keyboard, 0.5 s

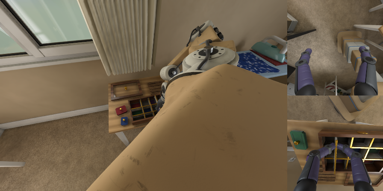R 124 583 304, -1 100 3, -97 0 -24, 0, tips 0 -5 146, 0 10 146. L -420 335 -154, 0 100 0, 53 0 85, 126, tips 0 75 146, 0 -74 147. Base. Head -58 54. Camera 655, 0 81 59, 100 0 0

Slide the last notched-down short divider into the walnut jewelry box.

R> d1 f7 s1 i3
